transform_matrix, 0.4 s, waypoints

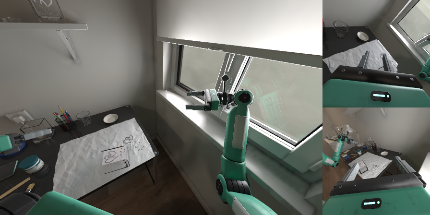R 586 7 332, -2 99 -17, 100 2 -1, 110. L 312 586 244, 88 -28 -38, -12 -91 39, 40. Camera 137 24 605, 78 20 -60, 25 -97 0
right matrix: 0.003 1.000 -0.021 0.586 0.171 0.020 0.985 0.007 0.985 -0.006 -0.171 0.332; gripper: 0.110
left matrix: 0.453 -0.119 0.884 0.312 0.301 -0.912 -0.278 0.586 0.839 0.392 -0.377 0.244; gripper: 0.040

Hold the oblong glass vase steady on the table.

right matrix: -0.104 0.970 -0.219 0.517 0.326 0.241 0.914 0.113 0.940 0.024 -0.341 0.229
left matrix: 0.674 -0.318 0.667 0.329 -0.071 -0.926 -0.370 0.513 0.735 0.202 -0.647 0.212
